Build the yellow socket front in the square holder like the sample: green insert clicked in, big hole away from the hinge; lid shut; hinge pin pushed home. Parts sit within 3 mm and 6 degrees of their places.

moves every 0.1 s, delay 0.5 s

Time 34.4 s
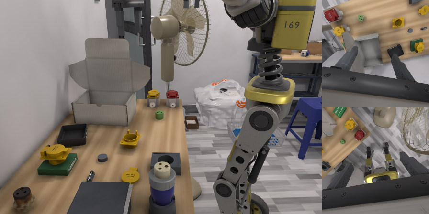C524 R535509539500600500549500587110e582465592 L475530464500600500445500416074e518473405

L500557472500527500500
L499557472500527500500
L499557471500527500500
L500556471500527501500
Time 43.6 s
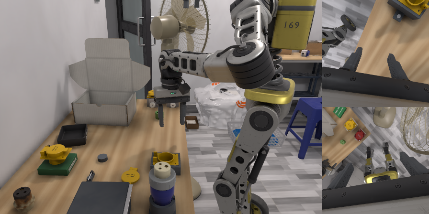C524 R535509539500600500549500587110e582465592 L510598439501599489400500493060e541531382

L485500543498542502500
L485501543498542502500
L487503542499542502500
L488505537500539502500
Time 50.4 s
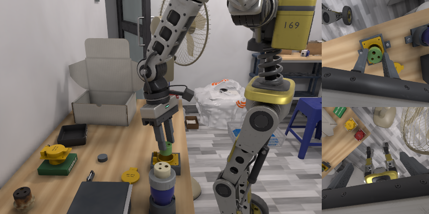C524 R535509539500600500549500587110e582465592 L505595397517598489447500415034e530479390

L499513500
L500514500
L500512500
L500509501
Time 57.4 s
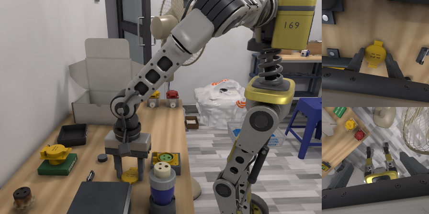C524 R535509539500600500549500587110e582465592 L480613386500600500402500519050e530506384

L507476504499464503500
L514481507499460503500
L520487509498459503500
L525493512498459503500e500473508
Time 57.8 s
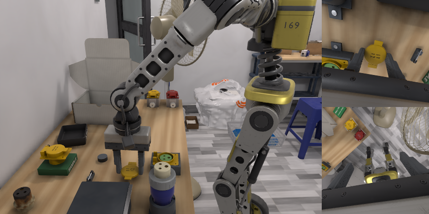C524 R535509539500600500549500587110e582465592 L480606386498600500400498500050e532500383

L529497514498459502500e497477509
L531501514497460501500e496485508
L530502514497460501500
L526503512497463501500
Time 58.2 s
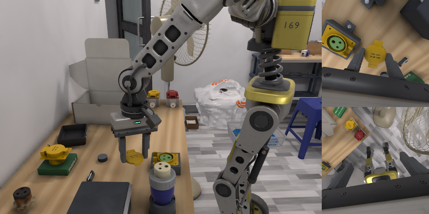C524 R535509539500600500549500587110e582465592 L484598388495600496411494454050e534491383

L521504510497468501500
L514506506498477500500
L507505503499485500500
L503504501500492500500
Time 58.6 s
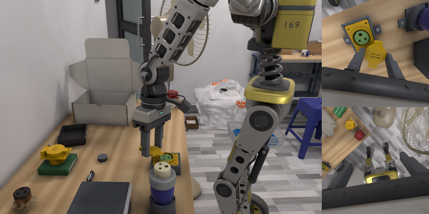C524 R535509539500600500549500587110e582465592 L498598395497599488458488410050e534481387

L501502501500497500500
L500501500500499500500
hold
hold
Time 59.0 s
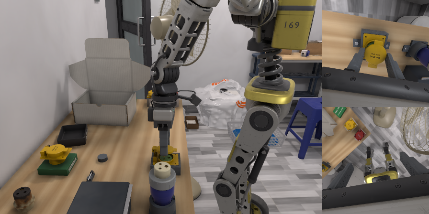C524 R535509539500600500549500587110e582465592 L504599397501599485490485402050e533481387

L500501500
L499503499499500500500
L499505499
L500504500
L500503501
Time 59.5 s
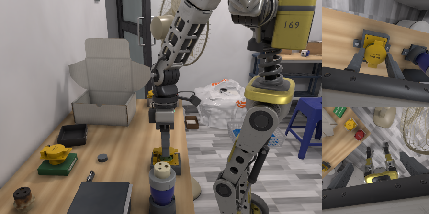C524 R535509539500600500549500587110e582465592 L505600398502599485495485401050e533482387

hold
L500501501
hold
L501501501502500500500
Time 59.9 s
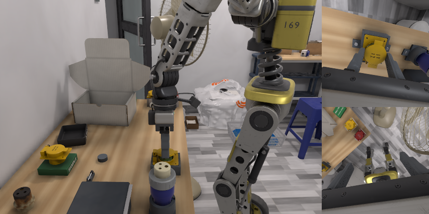C524 R535509539500600500549500587110e582465592 L504602397502599484495484401050e532484387

L500502501505500500500
L500504500509500500500
L500505500512500499500
L499504499509500500500
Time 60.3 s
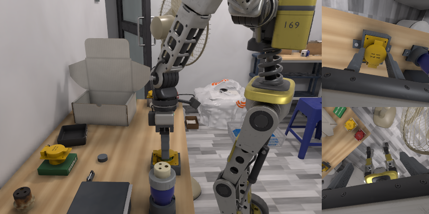C524 R535509539500600500549500587110e582465592 L504602398502599484495484401050e532485386

L499504500504500500500
L500502500501500500500
hold
hold
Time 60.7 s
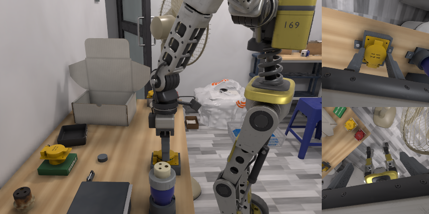C524 R535509539500600500549500587110e582465592 L505604398502600496495496400050e533484386

hold
L501500500500500500517
hold
hold
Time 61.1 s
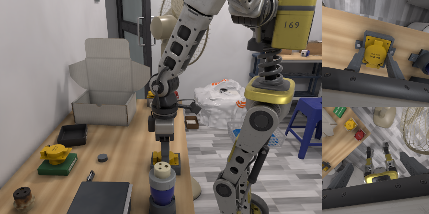C524 R535509539500600500549500587110e582465592 L504605398502600500495500400050e533485386

hold
hold
L500498500
L499495500
L497491499500503500500
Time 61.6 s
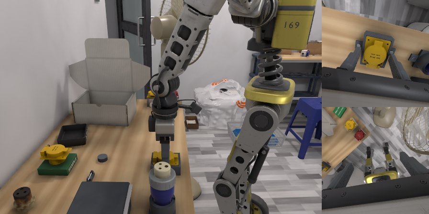C524 R535509539500600500549500587110e582465592 L505605398502600500495500400067e533485386

L493486499500507500500
L484482499500516500500
L473480498500525500462
L460484496500534500500
L451488495501540500500
L445494494501543500500
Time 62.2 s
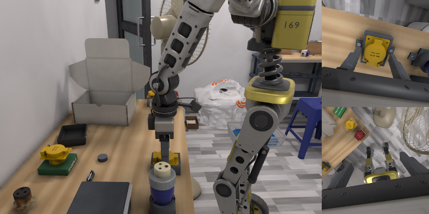C524 R535509539500600500549500587110e582465592 L504603398502600499494500400067e534483386

L443500494500544501500
L444509495500545501500
L448516495500545501500
L457523495500540501500
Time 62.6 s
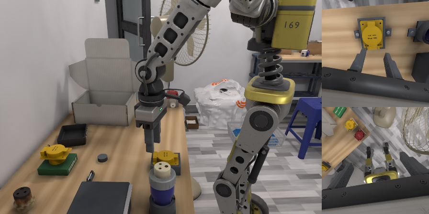C524 R535509539500600500549500587110e582465592 L490594396502600499454500411029e535487384

L466525496500534501500
L477521498500525500500
L486515499499516500500
L493508499499508501500
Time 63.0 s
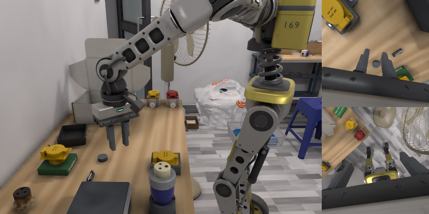C524 R535509539500600500549500587110e582465592 L467595394501600500410501457029e528509385

hold
hold
hold
L499503499
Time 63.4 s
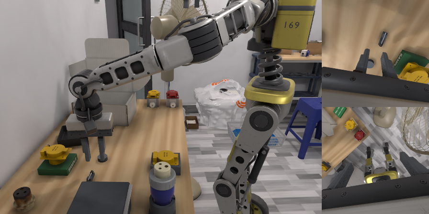C524 R535509539500600500549500587110e582465592 L455604393501600501400501497029e522524391

L499507499
L499512499
L500514499
L500511499499500501500
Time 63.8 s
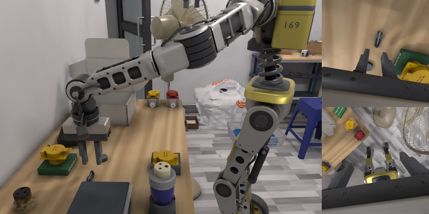C524 R535509539500600500549500587110e582465592 L453606392500600500400500504029e521526393

L500507500
hold
hold
L500500500500500500472
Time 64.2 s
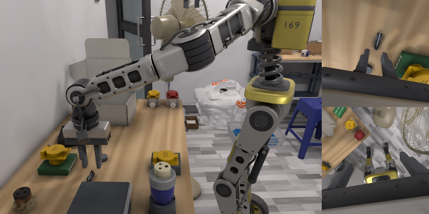C524 R535509539500600500549500587110e582465592 L453610392500600500400500504029e520529395

hold
hold
hold
hold
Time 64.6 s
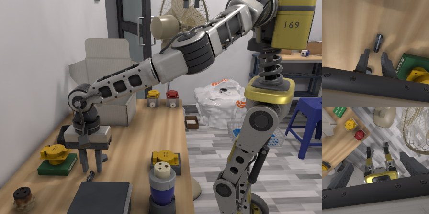C524 R535509539500600500549500587110e582465592 L453612392500600500400500504029e520530395

hold
L500499499
L500497500
L502493501
L505488502
L511482505
L518477510
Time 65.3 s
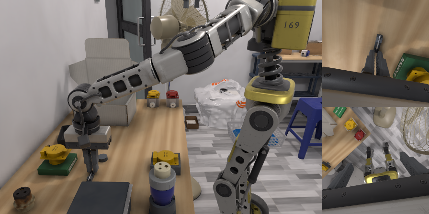C524 R535509539500600500549500587110e582465592 L453612392500600500400500504006e520530395

L529477515
L539480520501501500500
L546487524
L551494526500501499500
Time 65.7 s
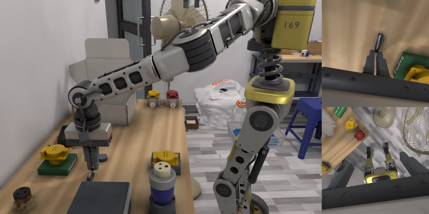C524 R535509539500600500549500587110e582465592 L454608392499600499400499504006e522525391

L552500526
L551504525501501499500e508475500
L543508522
L534511518
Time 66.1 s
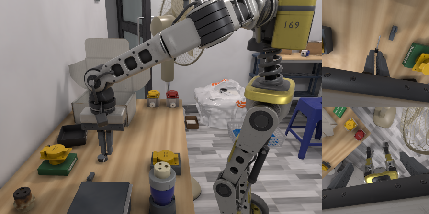C524 R535509539500600500549500587110e582465592 L465600398499600499400499505006e528510385

L523512512
L513511507
L506508503
L502505501
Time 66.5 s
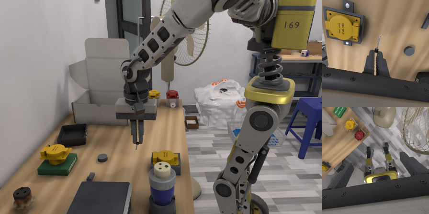C524 R535509539500600500549500587110e582465592 L489599411500600500400500506006e532492384

hold
hold
L499500500
hold
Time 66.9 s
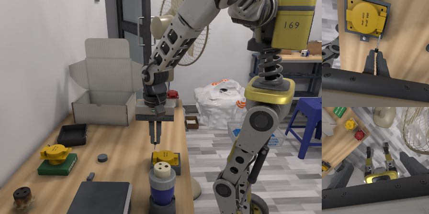C524 R535509539500600500549500587110e582465592 L498604415500600500400500506006e532493384

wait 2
L500500499
L500500497
L499500496
L499500495
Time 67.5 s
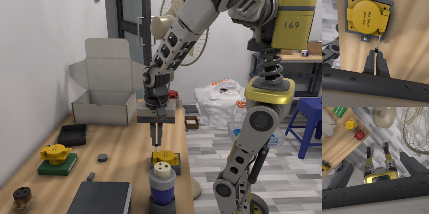C524 R535509539500600500549500587110e582465592 L498605415500600500400500506006e531494384

L499500495
L500500495
L500500495
L500500495
L500500497
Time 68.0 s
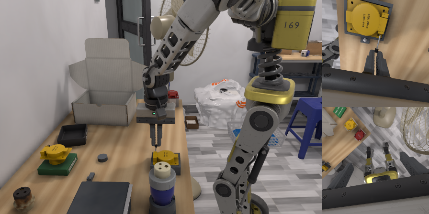C524 R535509539500600500549500587110e582465592 L497605414500600500400500506006e532493384

hold
hold
L500500497
L500500493
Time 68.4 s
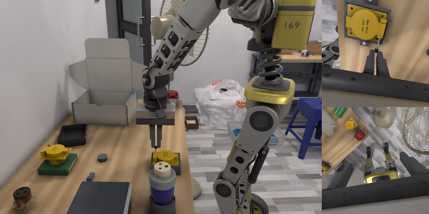C524 R535509539500600500549500587110e582465592 L497605412500600500400500506006e532493384

L499501491
L499501489
L499501489
L499501489
L499501489
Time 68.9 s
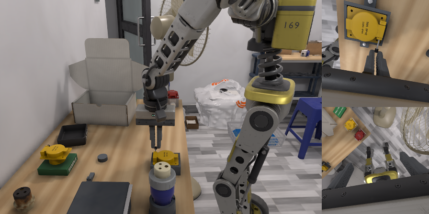C524 R535509539500600500549500587110e582465592 L497605411500600500400500506006e532492384

L499501490
hold
hold
hold
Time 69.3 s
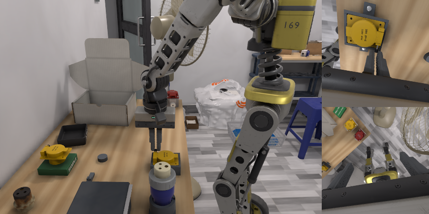C524 R535509539500600500549500587110e582465592 L497605407500600501400500506006e532491385

L499501498
L500500500
L500500502
L500499503499500500510
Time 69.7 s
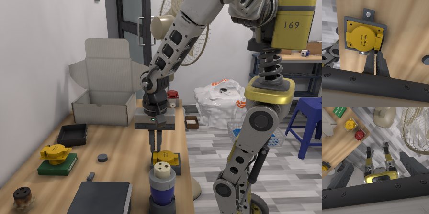C524 R535509539500600500549500587110e582465592 L497605405500600501400500506006e532490385

L500497506500500500504
L500493507500500500500
L499482506
L499471505500500500540
L500463504500500500540
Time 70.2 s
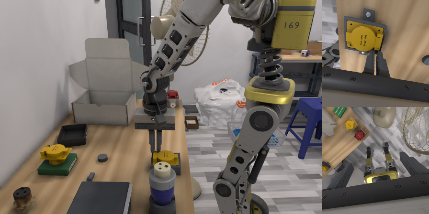C524 R535509539500600500549500587110e582465592 L497605405500600500400500506006e532490385

L501462503500500500540
L500467502500500500516
L500475501
L500486501
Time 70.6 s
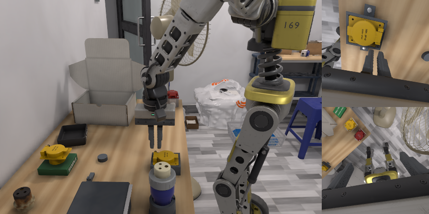C524 R535509539500600500549500587110e582465592 L497599408500600499400500506010e534485385

hold
hold
hold
hold
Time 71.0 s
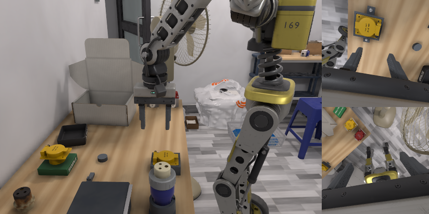C524 R535509539500600500549500587110e582465592 L497585409499600499400499506060e540475387

hold
hold
hold
hold
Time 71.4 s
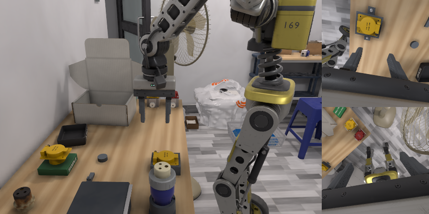C524 R535509539500600500549500587110e582465592 L497582409500600499400500506060e541474387

hold
hold
hold
hold
